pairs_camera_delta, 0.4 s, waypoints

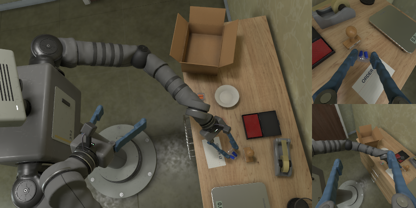R -99 38 782, 41 -55 73, 91 25 -32, 124. L 309 193 1157, 60 69 40, -71 70 -13, 35. Camera 1239, -14 -31 -94

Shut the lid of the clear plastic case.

R: position x=+0 y=+0 z=+0 | L: position x=-2 y=-13 z=+6 rotation rx=+14.0 ry=-16.1 rz=+0.0 grip=-4
